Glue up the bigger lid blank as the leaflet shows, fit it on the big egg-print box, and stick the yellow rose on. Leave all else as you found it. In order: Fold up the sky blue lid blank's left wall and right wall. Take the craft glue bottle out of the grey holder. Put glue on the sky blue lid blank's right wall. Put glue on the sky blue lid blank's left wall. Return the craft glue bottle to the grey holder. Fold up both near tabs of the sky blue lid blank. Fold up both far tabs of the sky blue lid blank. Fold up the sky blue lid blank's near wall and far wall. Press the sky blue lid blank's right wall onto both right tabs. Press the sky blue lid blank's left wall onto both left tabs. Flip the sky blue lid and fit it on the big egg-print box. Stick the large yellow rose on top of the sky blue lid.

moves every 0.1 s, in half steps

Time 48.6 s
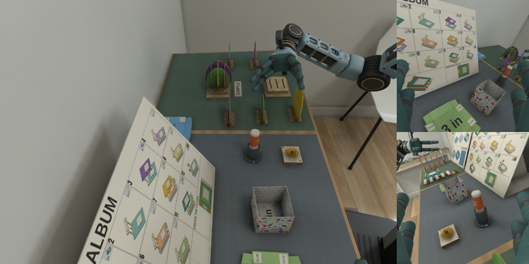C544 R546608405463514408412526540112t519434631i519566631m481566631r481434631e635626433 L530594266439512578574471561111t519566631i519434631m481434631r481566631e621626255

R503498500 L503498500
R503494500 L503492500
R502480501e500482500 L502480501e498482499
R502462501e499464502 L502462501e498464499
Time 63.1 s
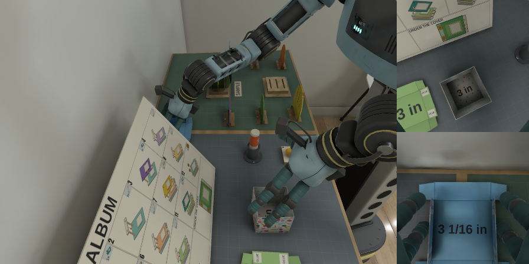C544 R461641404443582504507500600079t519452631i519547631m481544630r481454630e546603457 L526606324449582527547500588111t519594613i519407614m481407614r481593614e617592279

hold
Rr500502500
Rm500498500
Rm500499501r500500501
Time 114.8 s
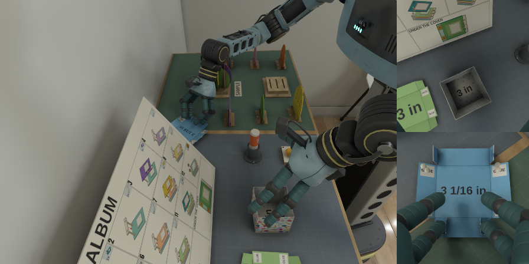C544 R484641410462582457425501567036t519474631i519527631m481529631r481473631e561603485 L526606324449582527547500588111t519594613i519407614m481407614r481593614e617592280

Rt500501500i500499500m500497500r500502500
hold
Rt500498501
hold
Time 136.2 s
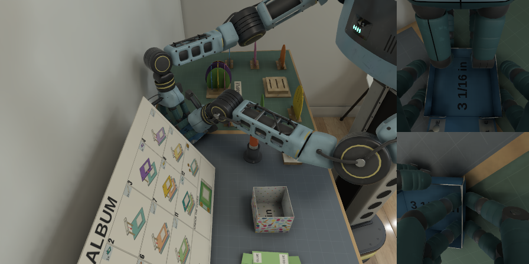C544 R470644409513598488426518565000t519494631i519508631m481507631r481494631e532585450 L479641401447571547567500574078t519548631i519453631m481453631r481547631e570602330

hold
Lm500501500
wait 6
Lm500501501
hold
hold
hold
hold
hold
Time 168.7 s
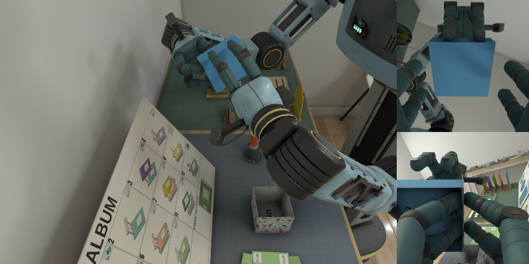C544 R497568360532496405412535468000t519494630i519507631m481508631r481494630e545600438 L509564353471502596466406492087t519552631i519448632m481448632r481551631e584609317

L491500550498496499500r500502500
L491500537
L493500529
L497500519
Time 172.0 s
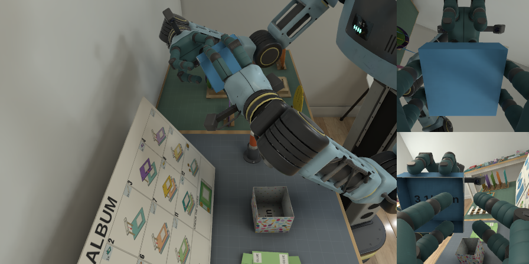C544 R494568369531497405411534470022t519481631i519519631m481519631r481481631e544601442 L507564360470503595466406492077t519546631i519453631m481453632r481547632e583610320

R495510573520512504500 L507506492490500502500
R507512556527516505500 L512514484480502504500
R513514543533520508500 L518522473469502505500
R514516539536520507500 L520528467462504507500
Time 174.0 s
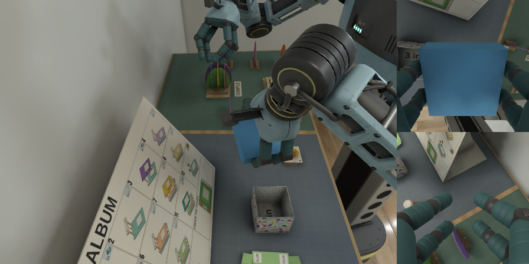C544 R502583403467580450418502558022t519481631i519519631m481519631r481481631e545593479 L521590335489593535486463592077t519546631i519453631m481453632r481547632e584576281

R505506515511510502500e495482514 L518530470460518494500e495454485
L519532469461520493500e495454488
L520534467463520491500e496458489
L520532467467518492500e499466492
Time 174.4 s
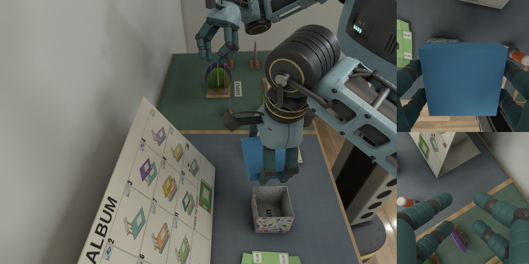C544 R502584405465582454420500560022t519481631i519519631m481519631r481481631e544591481 L524596328497599513496487599077t519546631i519453631m481453632r481547632e584568278

L518526473471516493500e497470495
L514520481477512496500e498476496
L509512489486508498500e494484500
hold
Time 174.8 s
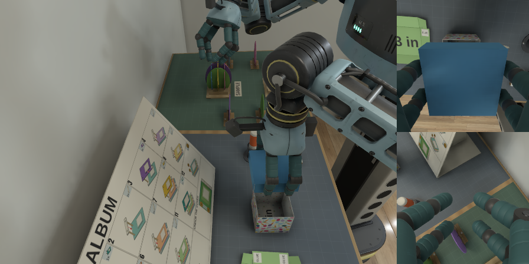C544 R502584405465582454420500560022t519481631i519519631m481519631r481481631e544591481 L526600324500600500503500600077t519546631i519453631m481453632r481547632e584564277

L503500500498500499500
hold
hold
L509520502496500505500
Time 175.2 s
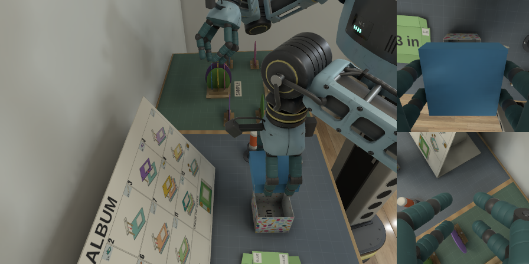C544 R502584405465581454420500560022t519481631i519519631m481519631r481481631e544591481 L526600324500600500503500600077t519546631i519453631m481453632r481547632e584563277

L517544504491500511500
L524568505487500515500
L527580508484500518500
L525578508486500517500
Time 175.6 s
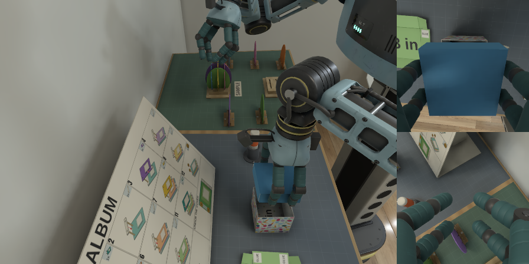C544 R502584405465582454420500560022t519481631i519519631m481519631r481481631e544591481 L530612325491599491502509600077t519546631i519453631m481453632r481547632e588567276

L520568507489502512500
L513552503
L507540501497500503500
L503528500
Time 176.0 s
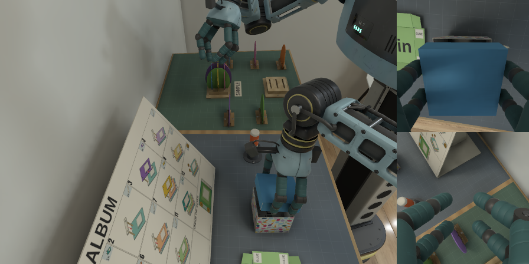C544 R502584405465582454420500560022t519481631i519519631m481519631r481481631e544591481 L532622326487598488502513599077t519546631i519453631m481453632r481547632e590571275

L500522500
L498512499
L495504496
L494500495
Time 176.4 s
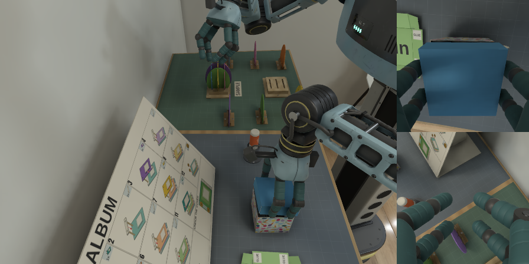C544 R502584405465581454420500560022t519481631i519519631m481519631r481481631e544591481 L531624325487598487502513599077t519546631i519453631m481453632r481547632e590572276

L495498493
L497500495504500498500
L500502497507500495500
L498504499511500491500
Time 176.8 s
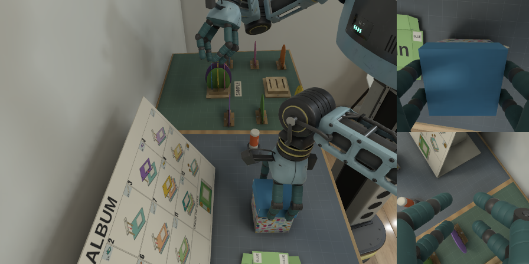C544 R502584405465581454420500560022t519481631i519519631m481519631r481481631e544591481 L530625324489599490502510599077t519546631i519453631m481453632r481547632e591572275

L498506499511500488500
L498506499511500488500
L500506497511500488500
L501506498511500491500e497496500
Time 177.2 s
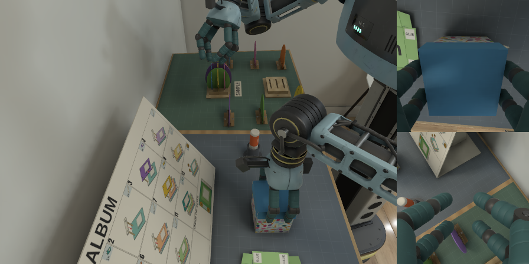C544 R502584405465581454420500560022t519481631i519519631m481519631r481481631e544591481 L530626324496600497503503600077t519546631i519453631m481453632r481547632e590572276

L501504498508500494500
L500502500504500495500
hold
hold
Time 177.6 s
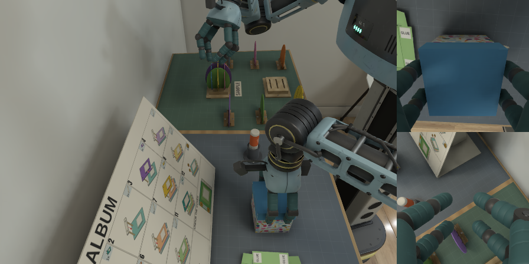C544 R502584405465581454420500560022t519481631i519519631m481519631r481481631e544591481 L530626324499600500503500600077t519546631i519453631m481453632r481547632e590571276

hold
L503502500
L503506500
L503510500
L502510501
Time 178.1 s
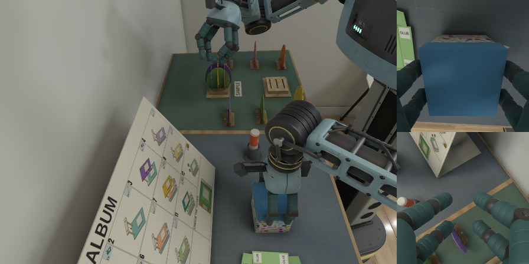C544 R502584405465581454420500560022t519481631i519519631m481519631r481481631e544591481 L530628324499600500503500600077t519546631i519453631m481453632r481547632e590572276

L502510501
L502512501
L503512500
L503512500
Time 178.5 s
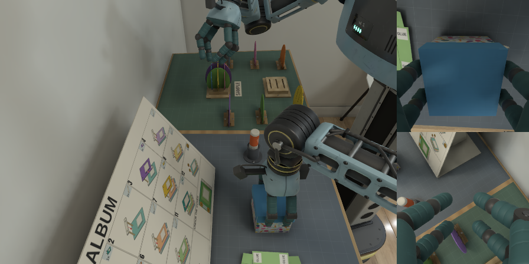C544 R502584405465581454420500560022t519481631i519519631m481519631r481481631e544591481 L530630324499600500503500600077t519546631i519453631m481453632r481547632e590573276

L502510501
L502510501
L502510501
L503512500
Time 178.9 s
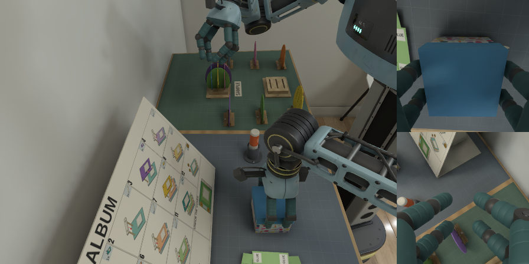C544 R502584405465581454420500560022t519481631i519519631m481519631r481481631e544591481 L530632324499600500503500600077t519546631i519453631m481453631r481547632e590573276

L503512500
hold
hold
hold
L502500501
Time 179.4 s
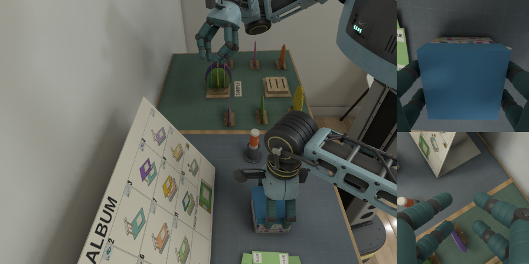C544 R502584405465581454420500560022t519481631i519519631m481519631r481481631e544591481 L530633324499600500503500600077t519547631i519453631m481453631r481547631e590574276

hold
hold
L503500500
L502500501
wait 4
Lt500499500i500502500m500502500r500498500
Lt500501500i500499500m500499500r500501500
Lt500503500i500498500m500498500r500503500
Lt500505500i500496500m500496500r500505500
Lt500508500i500492500m500492500r500508500
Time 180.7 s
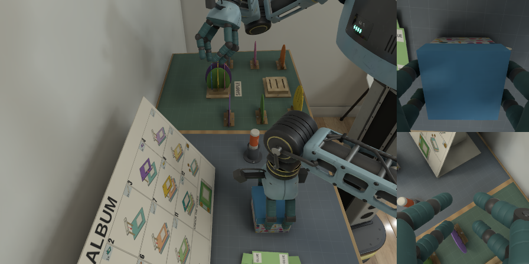C544 R502584405465582454420500560022t519481631i519519631m481519631r481481631e544591481 L530633324499600500503500600082t519549631i519451631m481451631r481549631e590574276

L503498500i500493500m500493500
hold
hold
L502490501
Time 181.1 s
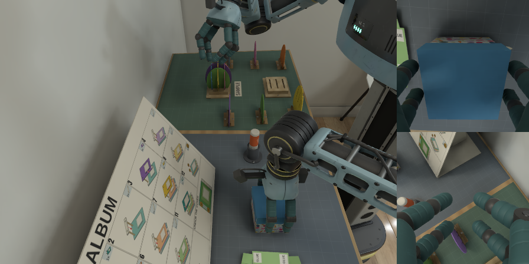C544 R502584405465581454420500560022t519481631i519519631m481519631r481481631e544591481 L530633324499600500503500600095t519556631i519445631m481445632r481555631e590574276

L502478501
L503456503
L503434505
L512436526500510500500
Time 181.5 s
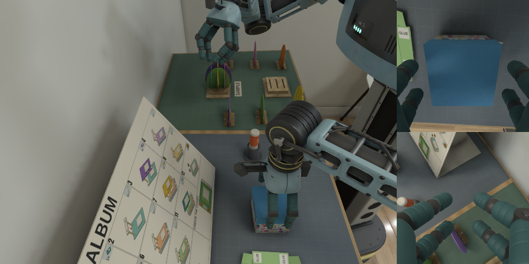C544 R502584405465582454420500560022t519481631i519519631m481519631r481481631e544591481 L530626324499600500503500600095t519556631i519444631m481444631r481556631e590572276

L527456558500524500500
L537480585500536500500
L542496598498542499500
L542506601500542497500
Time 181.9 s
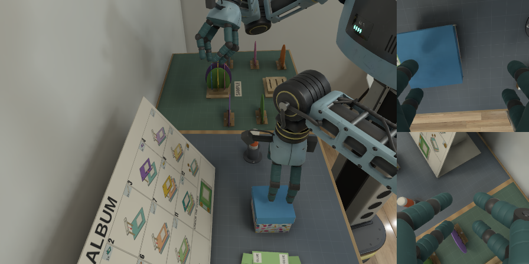C544 R502584405465582454420500560022t519481631i519519631m481519631r481481631e544591481 L535620337499600499522501598095t519556631i519444631m481444631r481556631e585572279

L545514600501542498500e452518540
L545522600501542498500
L545528600501542498500
L543534596501540498500
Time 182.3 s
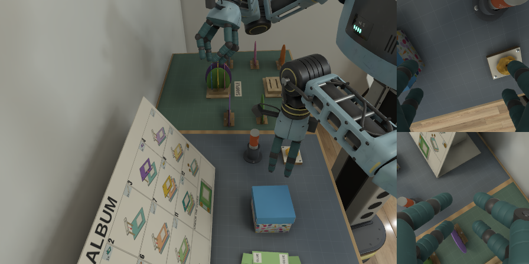C544 R502584405465582454420500560022t519481631i519519631m481519631r481481631e544591481 L543624355500600499547501588095t519556631i519444631m481444631r481556631e576576287

L540536591503536500500
L535536578502532501500
L530530563502526501500
L521522542500518500500
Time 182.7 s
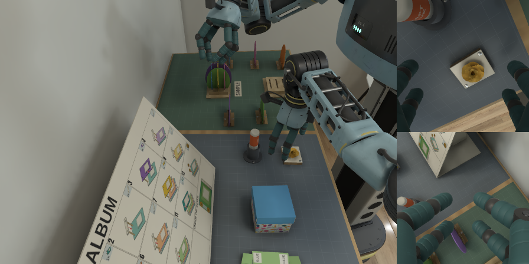C544 R502584405465582454420500560022t519481631i519519631m481519631r481481631e544591481 L549631370499600499564501577095t519556631i519444631m481444631r481556631e569582297

hold
hold
hold
hold
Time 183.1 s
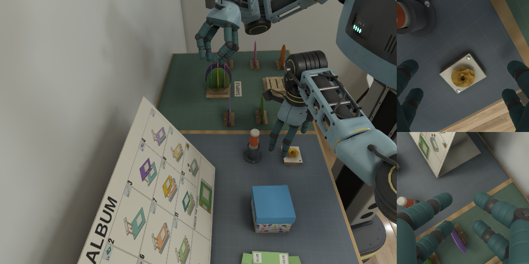C544 R502584405465581454420500560022t519481631i519519631m481519631r481481631e544591481 L551632373500600499567501574095t519556631i519444631m481444631r481556631e568583299

hold
hold
hold
L501500498
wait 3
Lt500501500i500499500m500499500r500501500
Lt500504500i500496500m500496500r500504500
Lt500507500i500493500m500493500r500507500
Lt500509500i500491500m500491500r500509500
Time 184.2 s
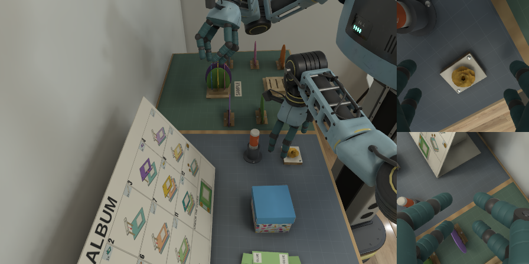C544 R502584405465581454420500560022t519481631i519519631m481519631r481481631e544591481 L551632373500600500567501574102t519559631i519441631m481441631r481559631e568583299

hold
hold
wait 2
Lt500499500i500501500m500501500r500499500
L503506500t500488500i500512500m500512500r500488500
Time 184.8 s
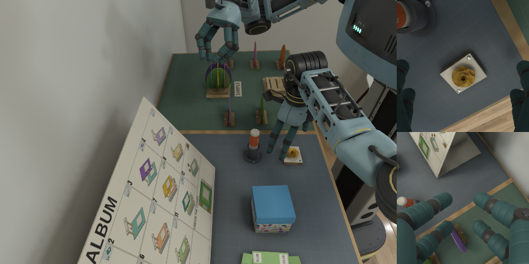C544 R502584405465581454420500560022t519481631i519519631m481519631r481481631e544591481 L551632373500600500567501574111t519565631i519435631m481435632r481565631e568583299

L503514500
L503522500t500490499i500511499m500510499r500490499
L504528498t500490499i500510499m500509499r500490499
L504532498t500489498i500510499m500510499r500490499
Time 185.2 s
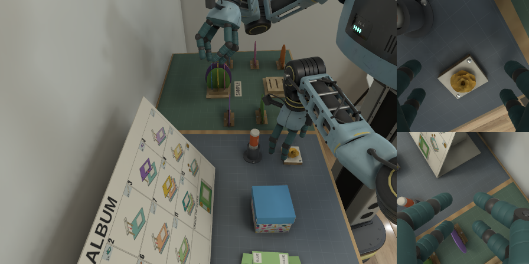C544 R502584405465581454420500560022t519481631i519519631m481519631r481481631e544591481 L551636373500600499567501574085t519550631i519449631m481448631r481551631e569584299

L504536498t500488493i500512494m500511495r500488495
L503536500t500485486i500513488m500512489r500488488
L504534498t500484483i500517482m500518482r500482482
L503528500t500487486i500514484m500515484
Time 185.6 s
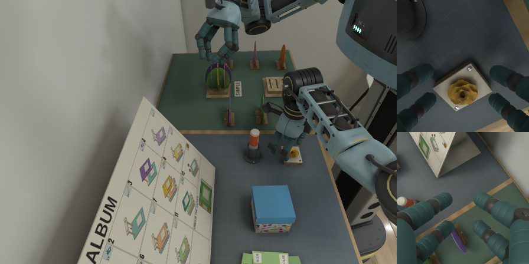C544 R502584405465581454420500560022t519481631i519519631m481519631r481481631e544591481 L551643373500600499567500574048t519531616i519466619m481466619r481534619e571587299

L503522500t500492491i500511488m500512488r500489488e503502497
L501518498t500497496i500504495m500504495r500496495
L501514498t500499498i500503497m500503497r500497497
L501512498t500499500i500501500m500501500r500499500
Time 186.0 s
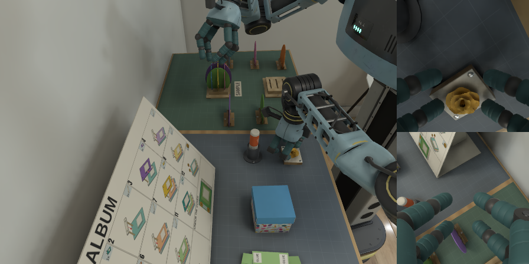C544 R502584405465581454420500560022t519481631i519519631m481519631r481481631e544591481 L551646372500600499567501574035t519526610i519474611m481473611r481527611e571587299

L503510500t500497499i500504499m500504499r500496499
Lt500499499i500501499m500501499r500499499
Lt500498498i500504498m500503498r500496498
Lt500502501i500499500m500500499r500500499
Lt500502501i500499500m500500499r500501499
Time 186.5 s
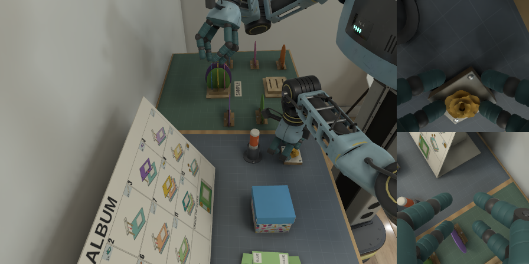C544 R502584405465581454420500560022t519481631i519519631m481519631r481481631e544591481 L551647372500600499567501574033t519525610i519476610m481475610r481525610e572588299

Lm500499499
Lt500496500i500506500m500499500r500497499
Lt500496499i500504499r500496499
Lt500496499i500505499r500495499
Lt500494500i500506500r500499500
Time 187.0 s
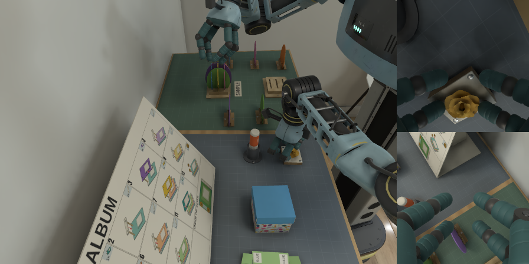C544 R502584405465581454420500560022t519481631i519519631m481519631r481481631e544591481 L551647373500600500567500574026t519522609i519479609m481474610r481523609e572588299

Lt500495500i500505500
Lt500495500i500505500r500501500
Lt500495500i500505500
Lt500495500i500505500
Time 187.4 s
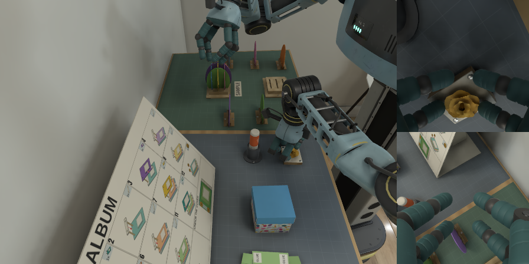C544 R502584405465581454420500560022t519481631i519519631m481519631r481481631e544591481 L551647373500600499567501574014t519516609i519485609m481474610r481524609e572588299

Lt500495500i500505500
Lt500495500i500505500
Lt500495500i500505500
Lt500495500i500505500
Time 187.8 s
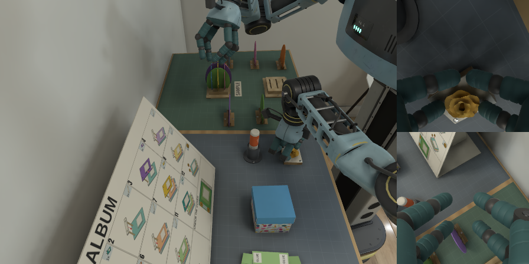C544 R502584405465581454420500560022t519481631i519519631m481519631r481481631e544591481 L551647373500600499567501574002t519509609i519491609m481474610r481524609e572588299

Lt500495500i500505500
Lt500500499i500501499m500502499r500497499
L500498500t500500498i500502497m500505498r500495498
Li500501498m500503499r500497499
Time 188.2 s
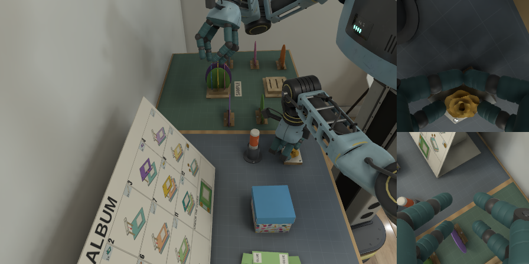C544 R502584405465581454420500560022t519481631i519519631m481519631r481481631e544591481 L551647373500600500567500574000t519507608i519494608m481476609r481522609e572588299

Lt500498499i500503498m500504498r500495498
Li500502499m500502499r500497499
hold
hold
hold
hold
L503498500
hold
hold
L501500498i500502499
Lr500499500
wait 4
L501498498
hold
hold
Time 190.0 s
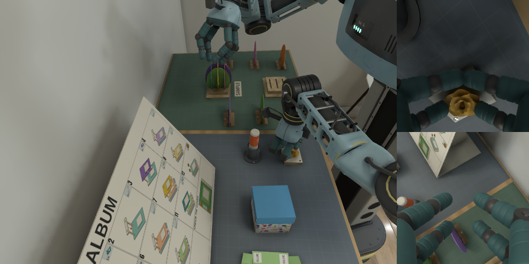C544 R502584405465581454420500560022t519481631i519519631m481519631r481481631e544591481 L551647372500600499567501574000t519507608i519494608m481478608r481520608e571588299

hold
hold
hold
hold
Li500501499
hold
hold
hold
hold
hold
Li500502499
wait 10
L503498500
hold
hold
Lr500499500
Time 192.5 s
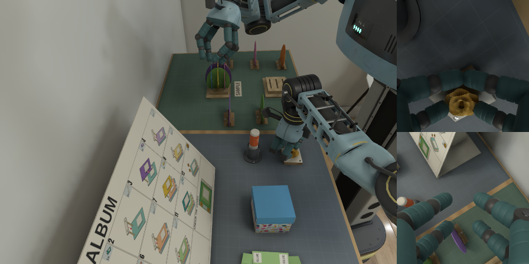C544 R502584405465581454420500560022t519481631i519519631m481519631r481481631e544591481 L551647372500600500567501574000t519507608i519494608m481478608r481519608e571588299

hold
hold
L501494498
L501486498
L500474500
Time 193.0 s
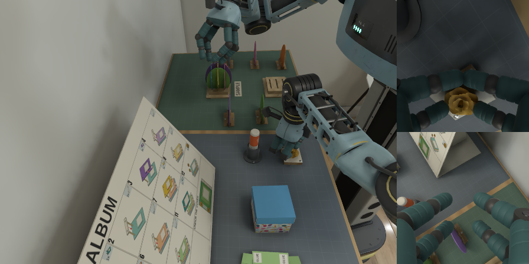C544 R502584405465581454420500560022t519481631i519519631m481519631r481481631e544591481 L551646372500600500567500574000t519507608i519494608m481478608r481518608e571587299

L498460496
L488444477
L475432452
L464430429
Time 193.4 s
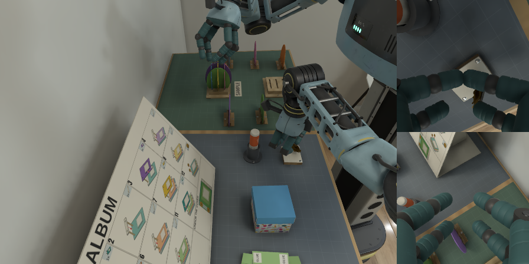C544 R502584405465581454420500560022t519481631i519519631m481519631r481481631e544591481 L549637369499600500567501574000t519507608i519494608m481478608r481518608e571583296

L456438414
L451446407
L448454404500500500500t500499501i500501501m500504501r500496501
L447462403
